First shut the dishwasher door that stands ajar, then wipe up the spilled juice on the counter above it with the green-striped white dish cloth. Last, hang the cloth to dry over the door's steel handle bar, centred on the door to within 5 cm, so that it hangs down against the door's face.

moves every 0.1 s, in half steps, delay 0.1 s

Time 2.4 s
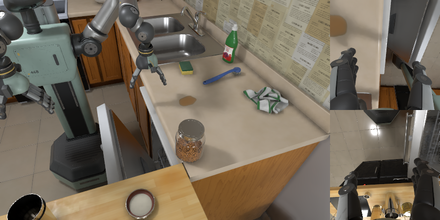C543 R383623380500600501595500532126t500425645i523574647m500574647r477574647e327561435 L481642450499600500405499467126t500576645i523426647m500426647r477426647e455559522

R493568536509500472500t500508500i500492500m500492500r500492500 Lt500492500i500508500m500508500r500508500
R495582544509500467500t500510500i500490500m500490500r500490500 Lt500490500i500510500m500510500r500510500
R500588548511500464500t500510500i500489500m500489500r500489500 Lt500490500i500511500m500511500r500511500
R505590553513500463500t500508500i500489500m500489500r500489500e393590421 Lt500491500i500511500m500511500r500511500
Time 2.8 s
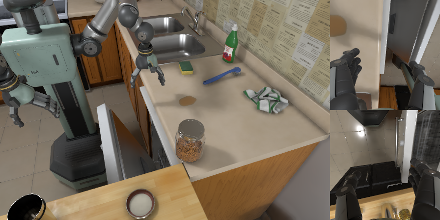C543 R383640389520598507592478532113t500434646i523564647m500564647r477564647e301568414 L480641450499600500405499467113t500567645i523436647m500436647r477436647e455560522

R503594554514500464500t500507499i500489499m500489499r500489499 Lt500493500i500511500m500511500r500511500
R501596555511500464500t500506499i500489499m500489499r500489499 Lt500494500i500511500m500511500r500511500
R499596551511500464500t500506500i500489500m500489500r500489500 Lt500494500i500511500m500511500r500511500
R499598551513500463500t500507499i500489500m500489500r500489500e430606471 Lt500493500i500511500m500511500r500511500
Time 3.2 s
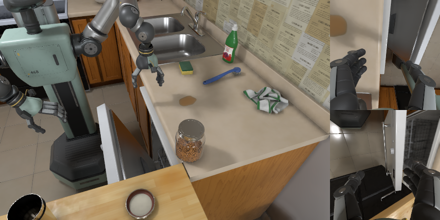C543 R385660401546588515583452529091t500442645i523551646m500551646r477551646e279588399 L481642450499600500405499467092t500558646i523449647m500449647r477449647e455560522

R500600553514500464500t500509499i500489500m500489500r500489500 Lt500492499i500511500m500511500r500511500
R500600553514500464500t500510500i500488500m500488500r500488500 Lt500491499i500511500m500511500r500511500
R500600553511498464500t500510500i500488500m500488500r500488500 Lt500490500i500505500m500505500r500505500
R500602553511498464500t500510500i500488500m500488500r500488500e455620502 Lt500490500i500504500m500504500r500504500
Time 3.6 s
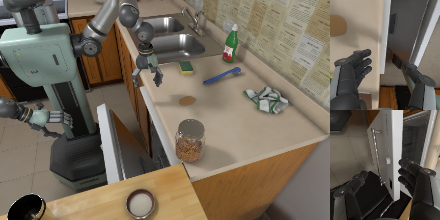C543 R386680412567570523567429522070t500450645i523538646m500538646r477538646e265611394 L481642450499600500405499467071t500550645i523462647m500462647r477462647e455560522

R501598550511500464500t500510500i500488500m500488500r500488500e463616512 Lt500490500
R500600553511500464500t500510500i500488500m500488500r500488500e471618519 Lt500501500i500501500m500501500r500501500
R504600555511500466500t500511500i500488500m500488500r500488500e487614521 Lt500492499i500506499m500506499r500506499
R513596555510500469500t500512500i500488500m500488500r500488500 Lt500498500i500501500m500501500r500501500
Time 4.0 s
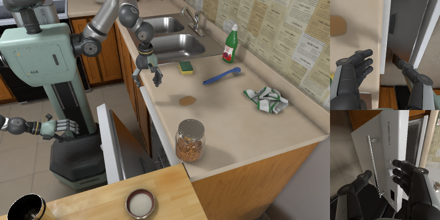C543 R387701423583548528546412515045t500461645i523524647m500524647r477524647e257637396 L481642450499600500405499467062t500543645i523464647m500464647r477464647e455560522

R529576559507500475500t500512500i500495500m500495500r500495500 L518500503498496497500t500495500
R545554562504500486500t500512500i500495500m500495500r500495500 L547500506495492491500i500498500m500498500r500498500
R557532560t500512500i500496500m500496500r500496500 L569498509491488489500t500497500
R561518555t500512500e569536495 L579498510489486485500t500498500
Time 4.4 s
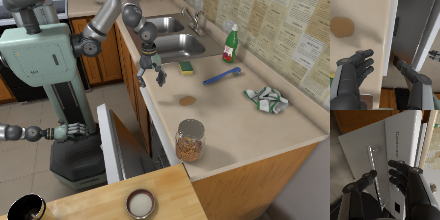C543 R395715436589534530533406511024t500474645i523516647m500516647r477516647e262657400 L488642451503600498407502464056t500539645i523465647m500465647r477465647e456560523

R557506543t500502500i500498500m500498500r500498500e564524496 L581498509491486484500
R547494531t500509497i500494498m500494498r500494498e554516497 L578498508491486484500
R545486523t500502500i500499500m500499500r500499500e546510497 L578498508491484484500
R546482520t500505500e548506496 L579498510491484484500
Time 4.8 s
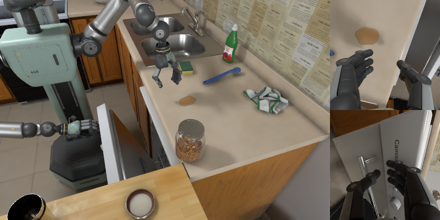C543 R409715445589535530533406511010t500483644i523510646m500510646r477510646e277664399 L508642453516598491413510452055t500537645i523464646m500464646r477464646e459563525

R550476520i500502501m500502501r500502501e554502497 L579500510491486484500
R560472521t500507498i500498499m500498499r500498499e561500498 L578498508491486484500
R575468526t500501501i500503501m500503501r500503501e575500499 L581498509488486484500
R581468530i500504501m500504501e582498502 L581500509489486485500
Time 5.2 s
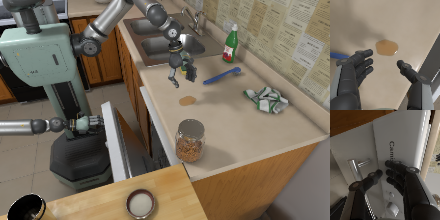C543 R419711448589534530533406511004t500486644i523508645m500509645r477509645e286665399 L524642454526596488419515443055t500537645i523464646m500464646r477464646e461566525

R585468532500500500500t500499501i500506502m500506502r500505502e589496507 L581502509491484484500
R585468532i500506502m500506502r500506502e589496511 L580502507491484484500
R584472530i500507502m500507502e587496515 L578504508491486484500
R582472531i500507502r500507502e585496520 L578502508490486483500
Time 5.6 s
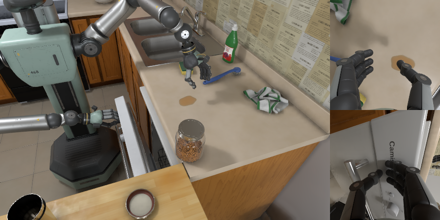C543 R437706454589535530533406511006t500486645i523509645m500510645r477510646e303664400 L543643456538591485428519433055t500537645i523464646m500464646r477464646e465570524

R580474531i500508503m500507503e581496525 L579504510488486484500
R571480528r500507503e570496527 L578504508489486485500
R561482523m500506502r500506502e560496525 L580506507491484484500
R550486520i500506502m500506502e550496522 L577506507491486484500
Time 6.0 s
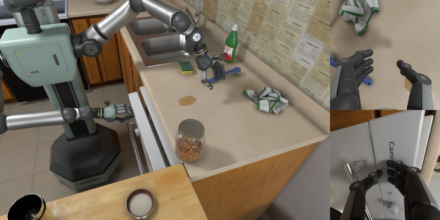C543 R453702460589535530533406511009t500486645i523513647m500513647r477513647e320664405 L561644458550585484438521424055t500537645i523464646m500464646r477464646e470575522

R541490516e541496520 L578506508491486484500
R533492513m500504501 L578504508489486485500
R528492512r500503501 L581506509489484485500
R528492512i500505502 L580508507491486484500
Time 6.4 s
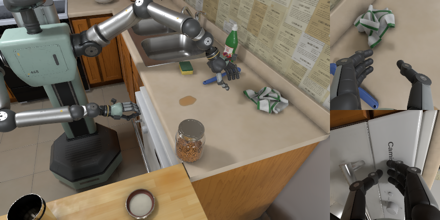C543 R460701462589535530533406511009t500486645i523512646m500512646r477513646e328663409 L579646460560578484449522417055t500537645i523464646m500464646r477464646e474581517

R530494513 L573508507492488486500
R533496513m500507503 L561508506493488488500
R529496511i500508503m500508503r500507503 L538506506495492491500
Ri500509504 L514500504
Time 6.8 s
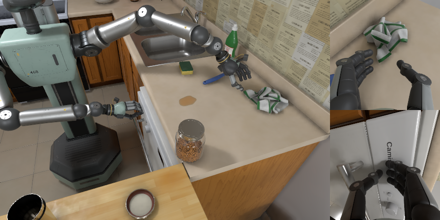C543 R464700464589534530533406511007t500486645i523510645m500510645r477511645e331663411 L594647461569572487460522411055t500537645i523464646m500464646r477464646e478589508

R510498506m500509504r500508504
Ri500510504 L497496502
Ri500510504m500509504r500508504
R510496506i500510504m500509504
